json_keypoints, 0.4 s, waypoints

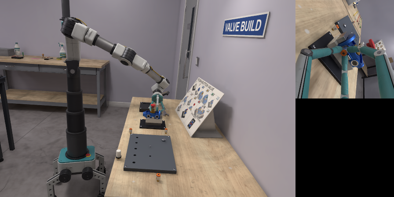R 542 -466 952, -27 -93 -26, -87 12 48, 13, tips 0 -14 200, 10 6 199, -11 6 200. Base. Camera 160 -1625 1431, 25 92 -31, 97 -24 6
{"arm": {"points": [574.2, -355.0, 984.1, 555.8, -468.0, 944.5, 527.4, -464.2, 960.2], "thumb": [0.0, -13.6, 199.8], "index": [10.4, 6.1, 199.3], "middle": [-11.0, 5.9, 199.6]}, "base": [0.0, 0.0, 0.000]}

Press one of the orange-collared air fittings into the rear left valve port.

{"arm": {"points": [571.0, -362.9, 984.2, 547.0, -475.1, 947.7, 529.6, -472.8, 957.3], "thumb": [0.0, -6.7, 197.5], "index": [2.8, 0.5, 196.2], "middle": [-1.5, -0.1, 195.5]}}
